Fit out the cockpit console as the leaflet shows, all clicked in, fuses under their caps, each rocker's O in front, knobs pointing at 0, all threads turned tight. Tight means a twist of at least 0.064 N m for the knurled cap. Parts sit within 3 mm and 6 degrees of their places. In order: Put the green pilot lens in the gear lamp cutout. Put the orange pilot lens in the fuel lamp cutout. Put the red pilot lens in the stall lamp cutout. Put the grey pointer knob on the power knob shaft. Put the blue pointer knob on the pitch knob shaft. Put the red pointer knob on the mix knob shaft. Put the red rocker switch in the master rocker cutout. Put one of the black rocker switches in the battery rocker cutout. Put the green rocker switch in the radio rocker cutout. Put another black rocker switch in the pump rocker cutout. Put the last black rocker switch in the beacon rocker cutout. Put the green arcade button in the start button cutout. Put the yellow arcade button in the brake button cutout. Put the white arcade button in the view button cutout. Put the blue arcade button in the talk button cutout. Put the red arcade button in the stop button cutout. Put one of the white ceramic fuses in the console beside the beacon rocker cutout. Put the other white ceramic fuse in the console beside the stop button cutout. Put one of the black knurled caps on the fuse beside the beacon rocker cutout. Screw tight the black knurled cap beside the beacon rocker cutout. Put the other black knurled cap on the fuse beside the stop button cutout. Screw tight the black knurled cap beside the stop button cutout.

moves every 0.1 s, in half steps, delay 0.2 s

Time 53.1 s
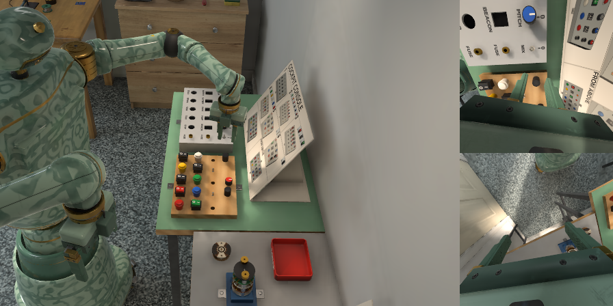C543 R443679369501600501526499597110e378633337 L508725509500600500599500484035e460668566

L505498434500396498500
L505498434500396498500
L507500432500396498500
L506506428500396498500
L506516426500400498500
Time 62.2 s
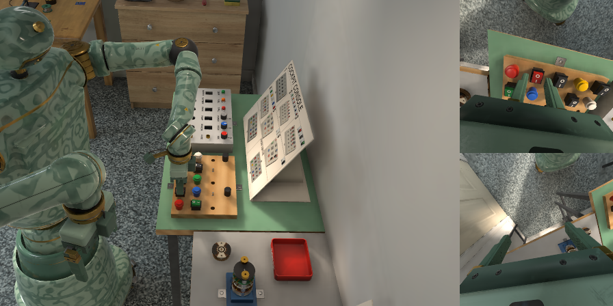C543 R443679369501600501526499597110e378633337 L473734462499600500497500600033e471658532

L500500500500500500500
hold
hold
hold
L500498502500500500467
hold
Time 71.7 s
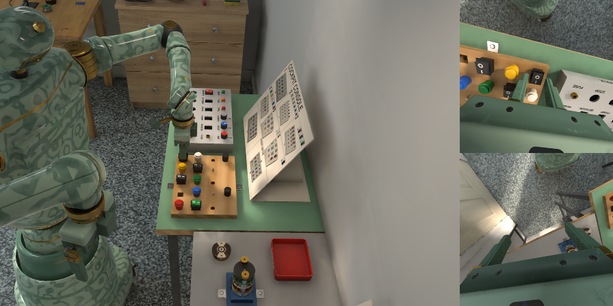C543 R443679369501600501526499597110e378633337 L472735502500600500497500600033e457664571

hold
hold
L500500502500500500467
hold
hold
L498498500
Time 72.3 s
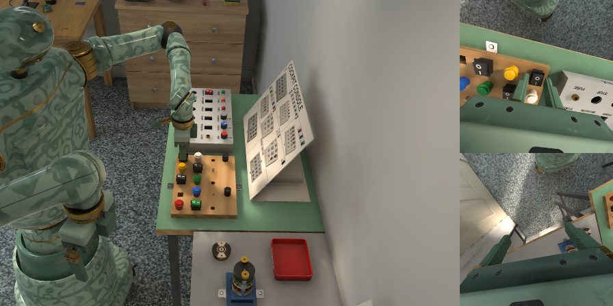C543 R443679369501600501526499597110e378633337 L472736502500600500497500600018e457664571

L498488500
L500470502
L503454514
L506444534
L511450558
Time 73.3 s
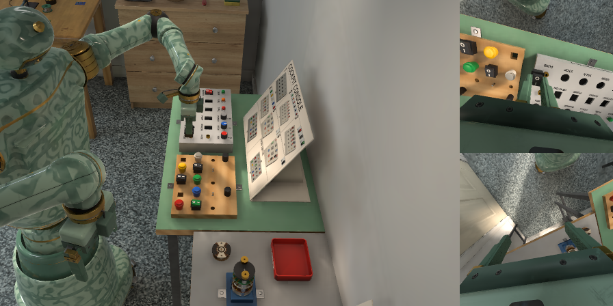C543 R443679369501600501526499597110e378633337 L477723520500600499497501600018e445661583

L523500605
L523500605
L523500603
L521500603
L523500603502500500500
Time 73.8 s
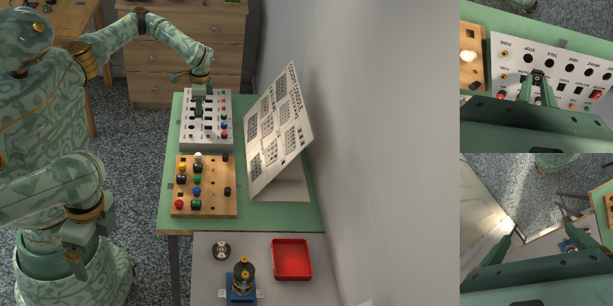C543 R443679369501600501526499597110e378633337 L484722547500600499497501600018e429664594

L523500603
L521500595
L518504579
L513508555
L507514528
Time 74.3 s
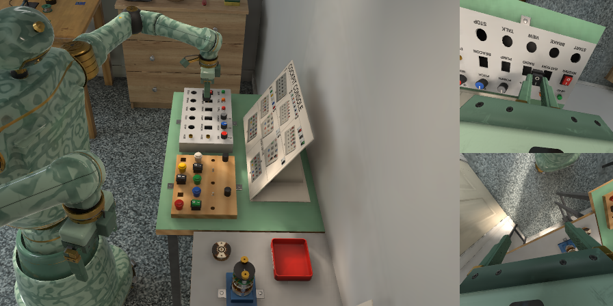C543 R443679369501600501526499597110e378633337 L490723573500600499497501600018e422665597

L502514510
L500508502
hold
hold
hold
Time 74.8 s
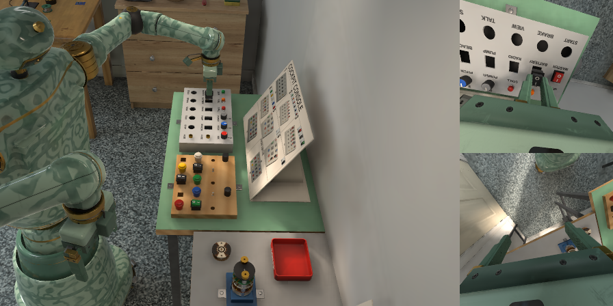C543 R443679369501600501526499597110e378633337 L492725579500600500497500600018e421666597

hold
L498504500
L498508500
L498520500
L500530500
L500534500
L498532500
L498522500
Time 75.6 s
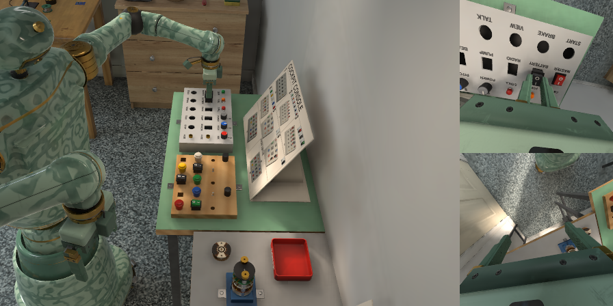C543 R443679369501600501526499597110e378633337 L492730579500600500497500600018e422666597

hold
hold
hold
L498512500
L498522500
L498528500
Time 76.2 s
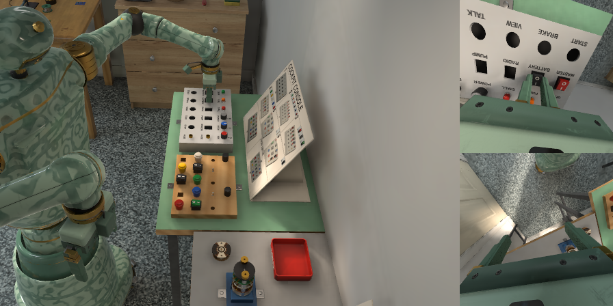C543 R443679369501600501526499597110e378633337 L492734579501600500497500600018e422666597

L498532500
L498524500
L498514500
L498504500
L498496500
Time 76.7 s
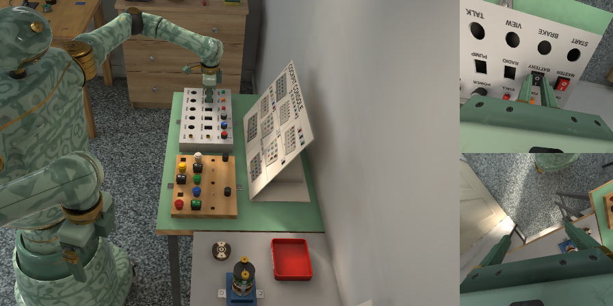C543 R442679369501600501526499597110e378633337 L492734579501600500497500600018e422666597

L498494500
hold
hold
L498494500500500502515
hold
hold
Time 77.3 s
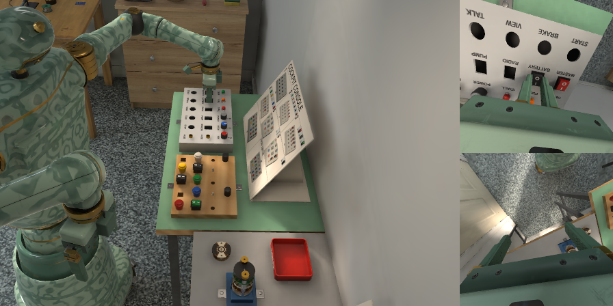C543 R443679369501600501526499597110e378633337 L492734579501600500497500600018e422666597

hold
L500496498
L500482496
L500470490
L498472462
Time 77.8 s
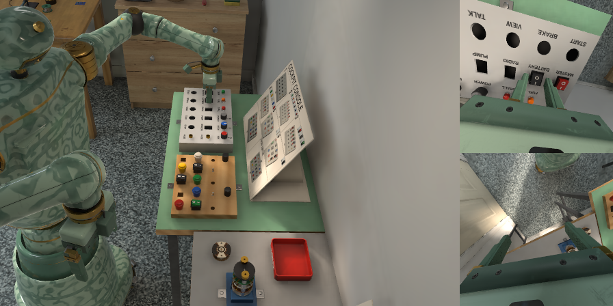C543 R443679369501600501526499597110e378633337 L492733579500600500497500600033e422666597

L497484430
L497494406
L497498394
L497498390
L497500390
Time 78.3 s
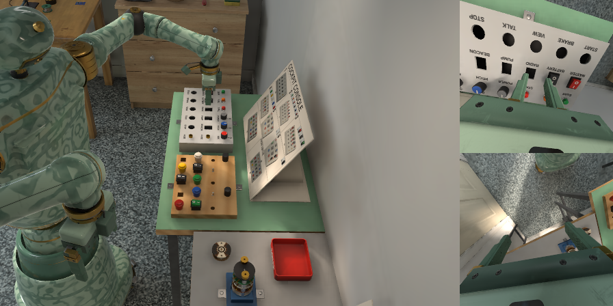C543 R443679369501600501526499597110e378633337 L491728566500600500497500600033e425666596

L497500390
L497500390e556492465
L497498390e562490457
L497498390e564492451
L497500390e565494443
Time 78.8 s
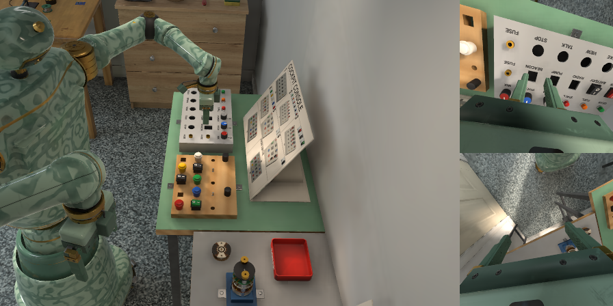C543 R443679369501600501526499597110e378633337 L490728537500600500497500600033e439665588

L497498388
L497498388500500498500
L497500390
L497500390
L497500390
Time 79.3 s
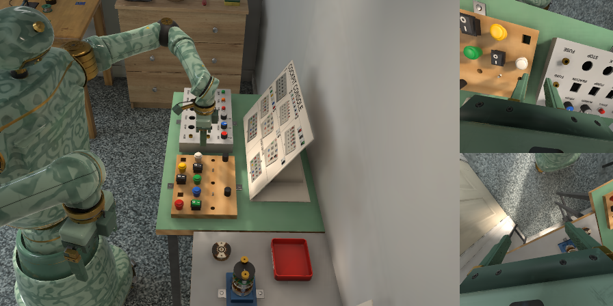C543 R443679369501600501526499597110e378633337 L488728508500600501497499600033e456663572

L497498390
L497498390
L495498390
L495500390
L497502390498500498500
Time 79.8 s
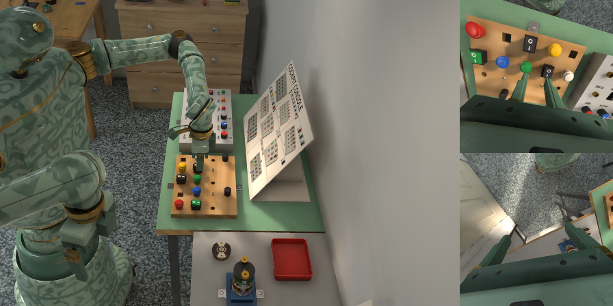C543 R443679369501600501526499597110e378633337 L487728479499600501497499600033e468662548

L497506396
L498518420
L499532448
L501534476
L500528494
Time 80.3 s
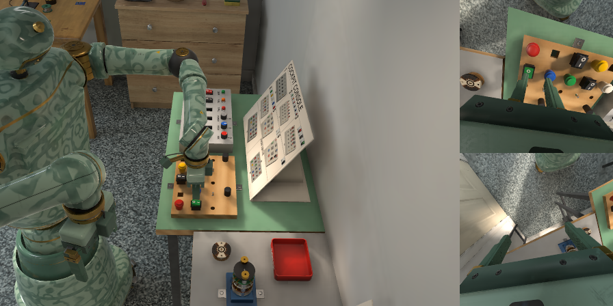C543 R443679369501600501526499597110e378633337 L485730453500600501497499600033e472663523

L500514502
L500506502
hold
hold
hold
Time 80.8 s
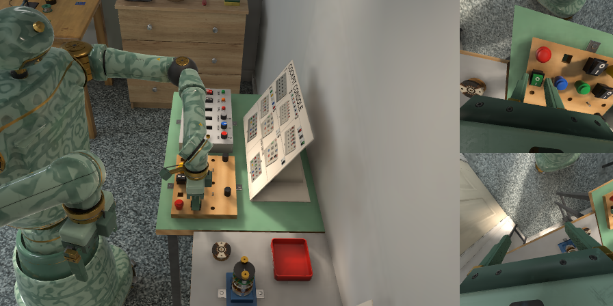C543 R443679369501600501526499597110e378633337 L485736450500600500497500600033e472667520

L498498500500502500467
hold
L500498500500500500500
hold
L500488502
L498468502
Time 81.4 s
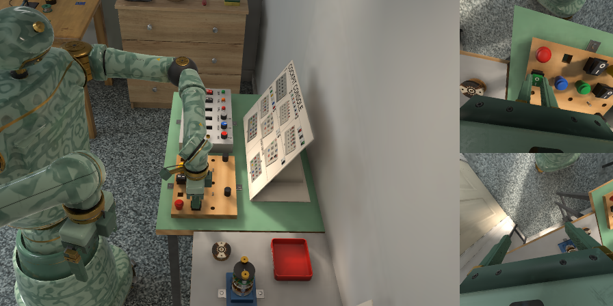C543 R443679369501600501526499597110e378633337 L486736450500600500497500600018e472667520

L498450510
L499440524
L502448550
L502468580
L503488602
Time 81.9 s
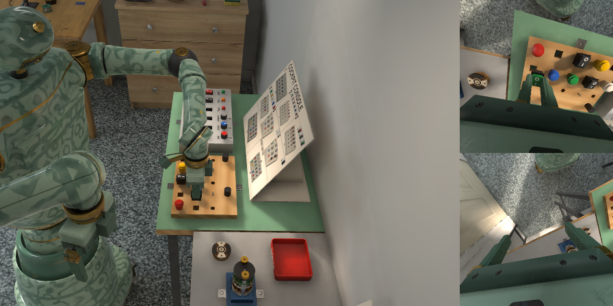C543 R443679369501600501526499597110e378633337 L486725453500600500497500600018e472661523

L503496612
L501500612
L501500612
L503500612
L503500612
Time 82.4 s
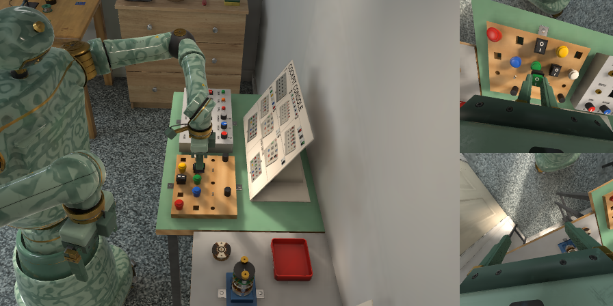C543 R443679369501600501526499597110e378633337 L487723479500600500497500600018e469659547

L503500612
L503500612
L503500610
L501500610500500502500
L501500610
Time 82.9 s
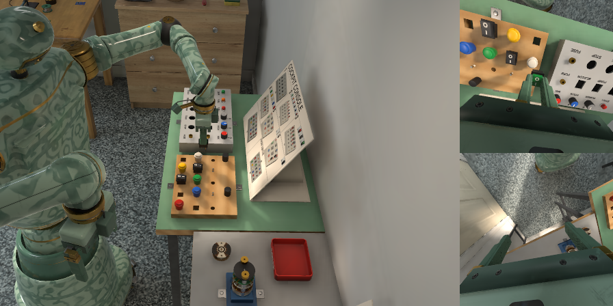C543 R443679369501600501526499597110e378633337 L489723508501600500497500600018e457660571

L503500612
L503500610
L503498610
L503498610
L501500610
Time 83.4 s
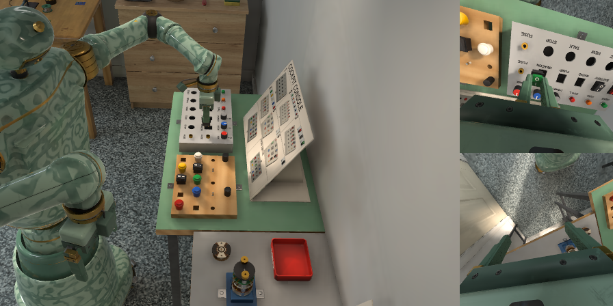C543 R443679369501600501526499597110e378633337 L490723537500600499498501600018e440663587

L501502602
L502504586
L501508562
L500514532
L501514512
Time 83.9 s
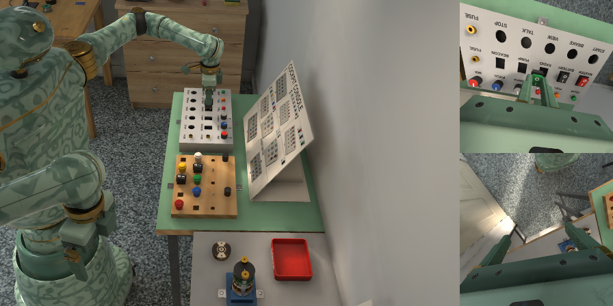C543 R443679369501600501526499597110e378633337 L492723562500600499498501600018e427665595

L500508502
hold
hold
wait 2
L500502500
L498508500
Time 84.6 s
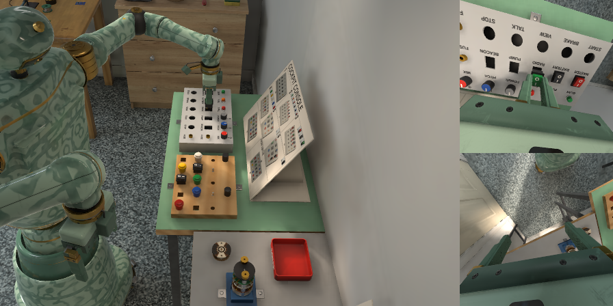C543 R443679369501600501526499597110e378633337 L492726565500600500498500600018e426665596

L498520500
L498530500
L500534500
L500532500500500500500
L500520500
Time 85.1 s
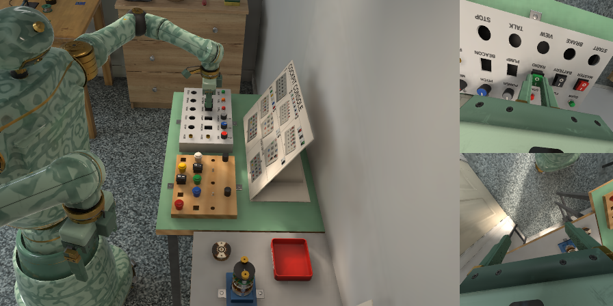C543 R443679369501600501526499597110e378633337 L492731565500600500498500600018e426666595

L498508500
hold
hold
L498512500
L498522500
L498528500
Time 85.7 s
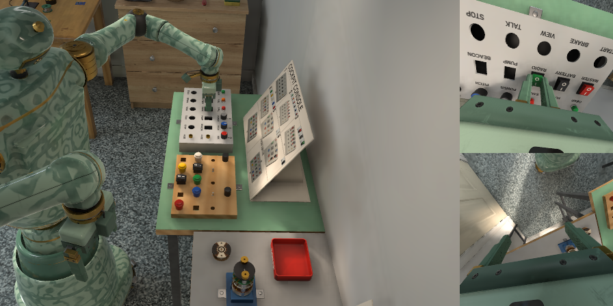C543 R443679369501600501526499597110e378633337 L492734565501600500498500600018e426666595

L498532500
L498526500
L498516500
L498506500
L500498500
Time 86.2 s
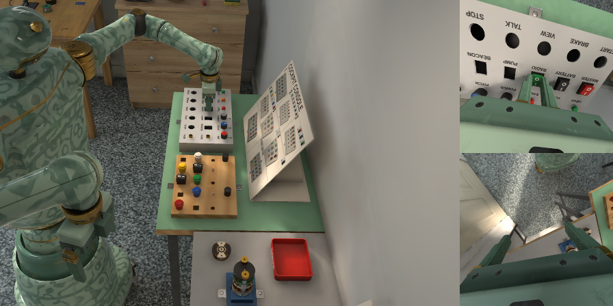C543 R442679369501600501526499597110e378633337 L492734565501600500498500600018e427667595

L500496500
hold
hold
L500496500500500502515
hold
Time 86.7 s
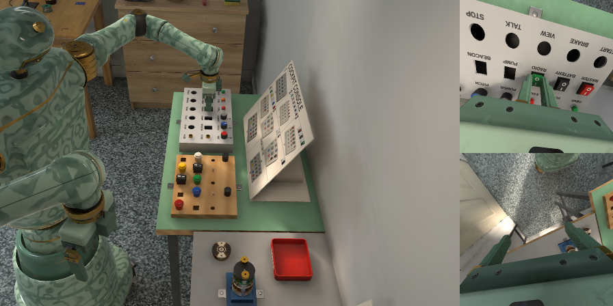C543 R443679369501600501526499597110e378633337 L492734565501600500498500600018e426667595

hold
hold
L498496500
L498484498
L498470492
L496472466
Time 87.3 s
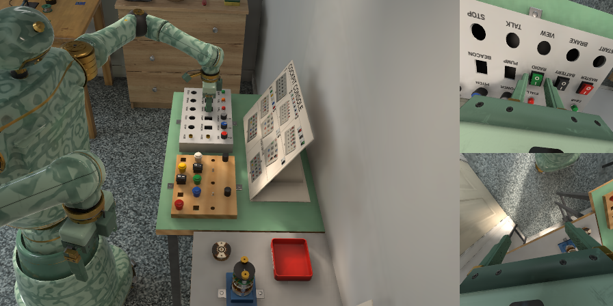C543 R443679369501600501526499597110e378633337 L492733565500600500498500600033e427666595

L495484436
L496494412
L495498400
L493498396e551494471
L493500394e556488465
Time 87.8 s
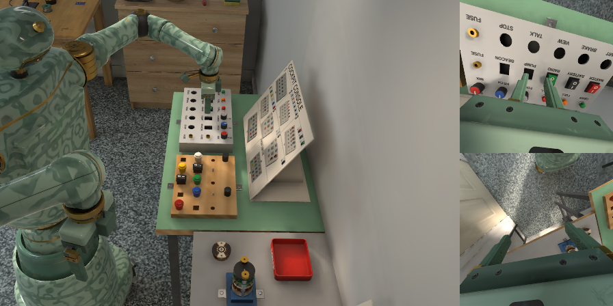C543 R443679369501600501526499597110e378633337 L491728554500600500498500600033e430666593

L493498394
L493500394
L493498394
L493500394500500498500
L493498396
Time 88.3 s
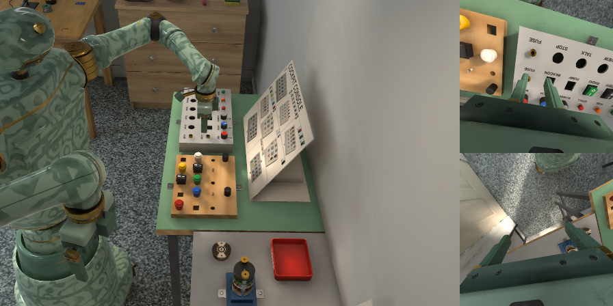C543 R443679369501600501526499597110e378633337 L488728526500600500498500600033e445664583

L491500396
L493502396
L493506402
L495518430
L496532462
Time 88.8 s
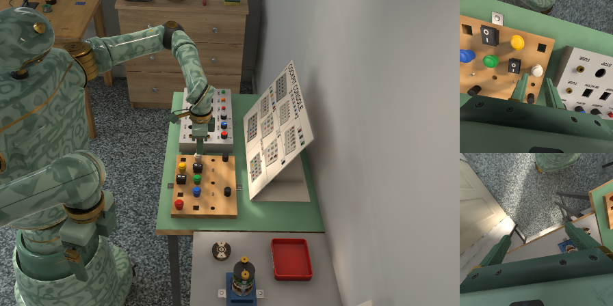C543 R443679369501600501526499597110e378633337 L486729499500600501498499600033e460663566

L497534486
L500524498
L498514500
hold
hold
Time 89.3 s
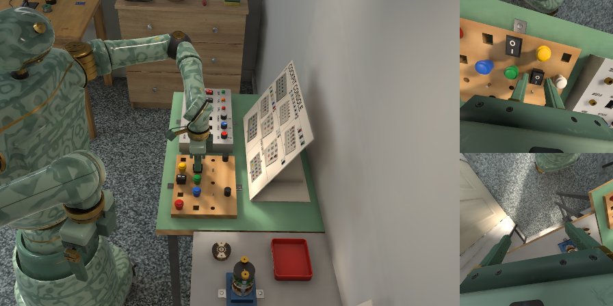C543 R443679369501600501526499597110e378633337 L485735489500600501498499600033e465666557

L500498502
hold
hold
hold
L500500500500500500467
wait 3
